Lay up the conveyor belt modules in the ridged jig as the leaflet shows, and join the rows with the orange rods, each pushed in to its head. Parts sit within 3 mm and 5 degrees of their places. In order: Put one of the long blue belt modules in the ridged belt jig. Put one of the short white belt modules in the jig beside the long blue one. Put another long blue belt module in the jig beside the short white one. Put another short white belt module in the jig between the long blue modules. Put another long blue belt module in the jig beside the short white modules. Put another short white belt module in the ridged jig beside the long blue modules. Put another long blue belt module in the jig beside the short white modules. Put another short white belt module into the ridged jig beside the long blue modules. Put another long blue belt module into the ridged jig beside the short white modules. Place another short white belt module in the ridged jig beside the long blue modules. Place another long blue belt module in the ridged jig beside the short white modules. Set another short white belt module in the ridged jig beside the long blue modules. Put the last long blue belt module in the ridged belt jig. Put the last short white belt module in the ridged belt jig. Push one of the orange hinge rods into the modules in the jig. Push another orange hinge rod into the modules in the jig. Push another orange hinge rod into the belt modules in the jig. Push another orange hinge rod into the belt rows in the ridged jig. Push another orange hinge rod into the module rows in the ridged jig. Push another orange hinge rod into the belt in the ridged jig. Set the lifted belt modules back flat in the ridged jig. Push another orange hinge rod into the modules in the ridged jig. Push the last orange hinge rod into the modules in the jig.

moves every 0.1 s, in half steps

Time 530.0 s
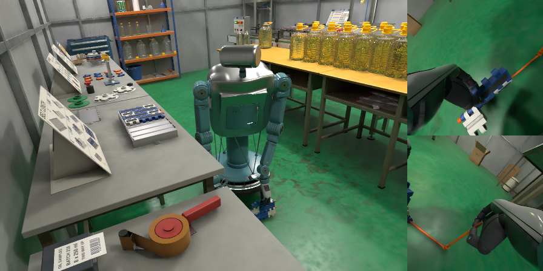C526 R516800589517598494537488408000t518536606i520553607m507545562e485690637 L575805613489597524471474592011t515467624i520441626m504441625e600690652

hold
L500498500
hold
hold
hold
hold
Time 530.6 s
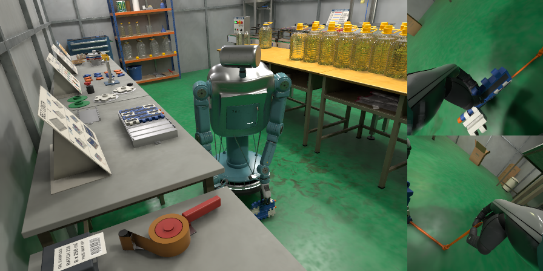C526 R517800589517598494537488408000t518536606i520553607m507545562e485690637 L575805613489597523471474592011t515467624i520441626m504441625e600690652

L499498498
L497498499
L497498497
L495498498
L495498498
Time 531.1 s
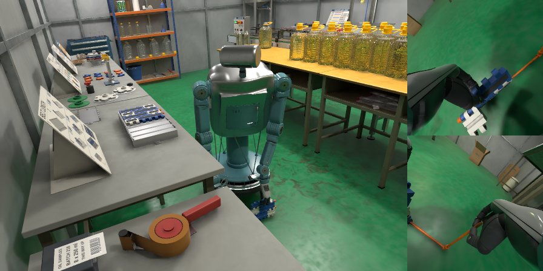C526 R517800589517598494537488408000t518536606i520553607m507545562e485690637 L575805613489597523471474592011t514467624i520441626m504441625e599690652

L493500499
L492500497e501500487
L492498497
L497498497
L493498499
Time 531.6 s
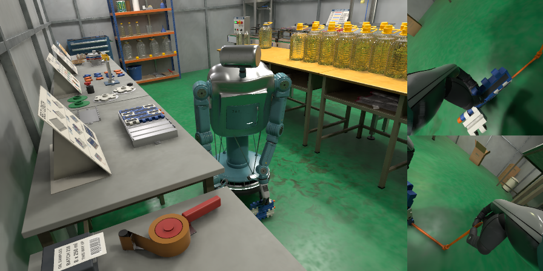C526 R516800589517598494537488408000t518536606i520553607m507545562e485690637 L573805612489597523471474592011t514467624i520441626m504441625e599690650

L493500499e502500488
L495500498
hold
L497498499
hold
